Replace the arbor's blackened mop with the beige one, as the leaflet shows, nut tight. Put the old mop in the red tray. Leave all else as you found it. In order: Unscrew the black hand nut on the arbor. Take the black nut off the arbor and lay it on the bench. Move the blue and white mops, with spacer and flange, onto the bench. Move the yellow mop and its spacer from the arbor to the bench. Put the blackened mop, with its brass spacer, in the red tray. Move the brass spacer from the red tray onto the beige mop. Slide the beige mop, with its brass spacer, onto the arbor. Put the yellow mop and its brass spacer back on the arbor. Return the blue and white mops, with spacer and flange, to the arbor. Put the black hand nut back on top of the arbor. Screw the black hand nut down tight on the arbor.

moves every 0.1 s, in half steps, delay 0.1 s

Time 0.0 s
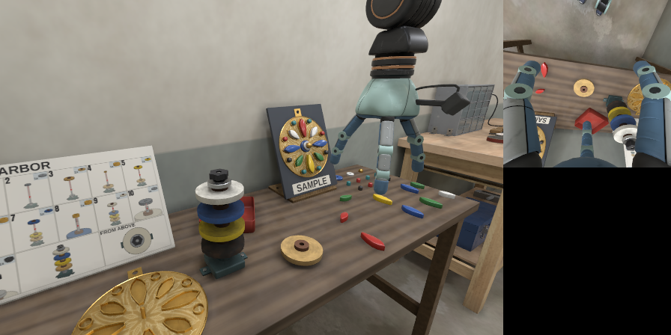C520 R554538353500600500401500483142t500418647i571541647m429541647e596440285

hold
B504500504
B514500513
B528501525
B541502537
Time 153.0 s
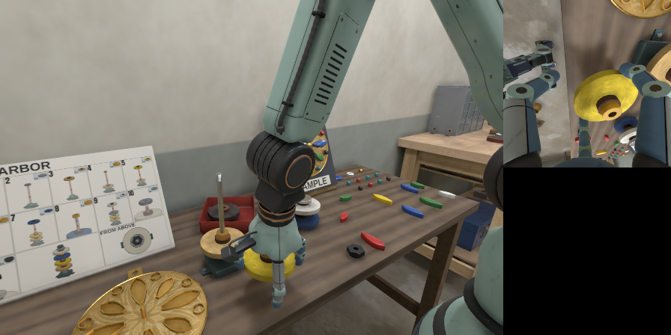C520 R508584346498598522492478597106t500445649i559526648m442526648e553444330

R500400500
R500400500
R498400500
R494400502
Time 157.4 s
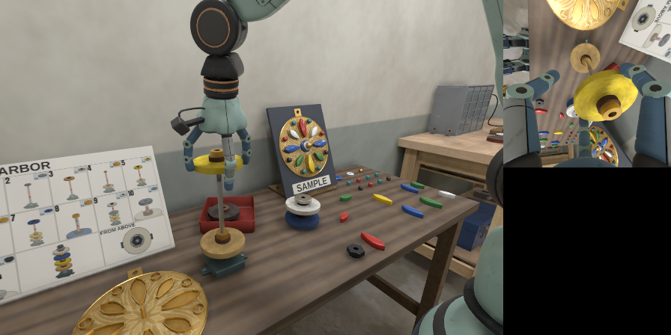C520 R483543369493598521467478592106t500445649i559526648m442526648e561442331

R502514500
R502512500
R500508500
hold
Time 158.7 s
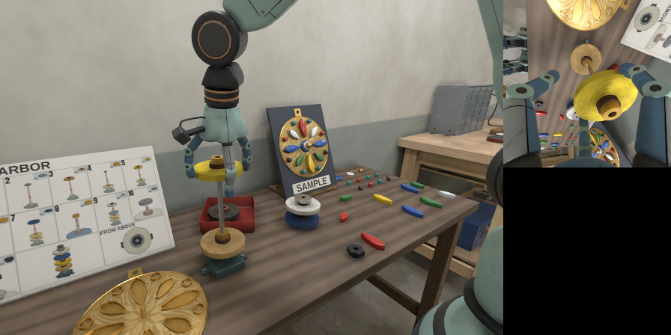C520 R483547369493598521467478592106t500445649i559526648m442526648e560442331

R500530500
R500524500
R500520500
R500520500
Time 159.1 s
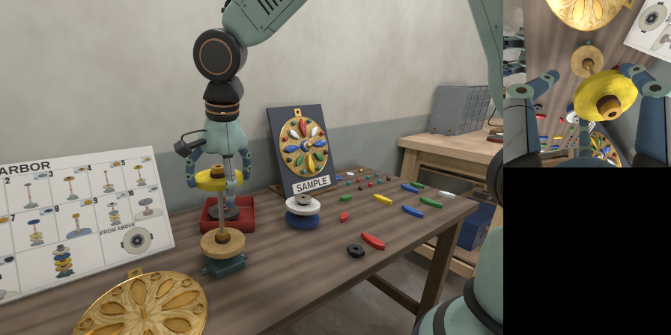C520 R483553369493598521467478592106t500445649i559526648m442526648e556444333

R500532498
R500546498
R500558500
R500566500
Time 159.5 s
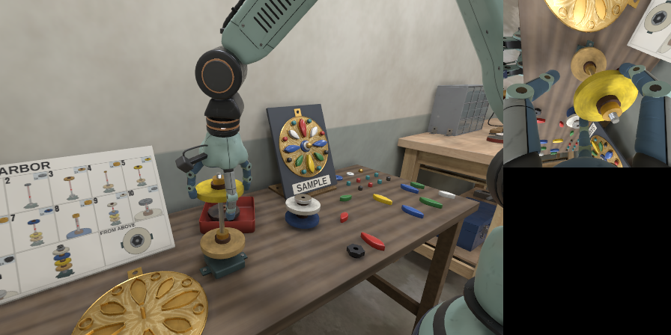C520 R484560369493598521467478592106t500445649i559526648m442526648e553445334

R500570500
R500566500
R500552500
R500536500
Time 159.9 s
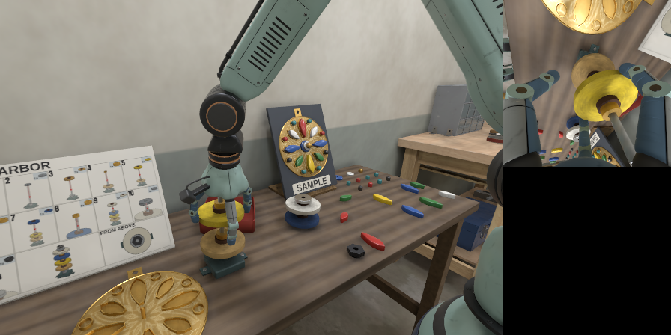C520 R483577369493598521467478592106t500445649i559526648m442526648e543452338

R500528500
R500522500m518497501
R502514498t500495500i488500502m512500502
R502504496t500486499i499506501m501506501
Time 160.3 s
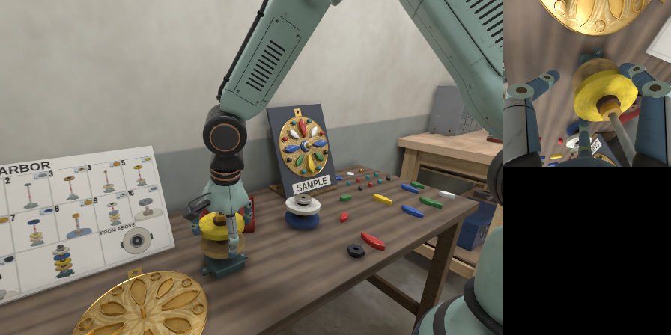C520 R483583369493598521467478592106t500445649i559526648m441526648e540454340

R502498496t500480498i506511499m493511499
R502500496t500484498i508509498m492509498
R500500496i507509498m492509498
Ri504504499m497505499
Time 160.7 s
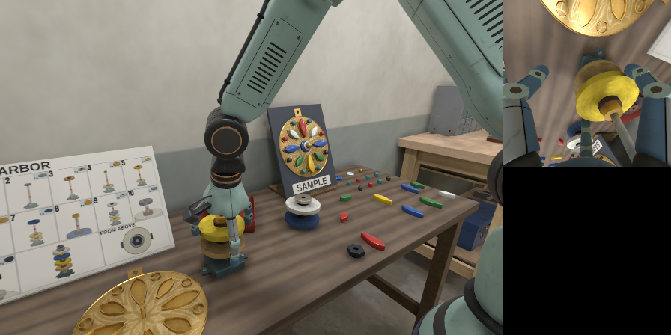C520 R484583368493597521467477592128t500427647i563535647m437534648e540453339

R502500498i500502500m500502500
Ri499500500
R500500500
hold
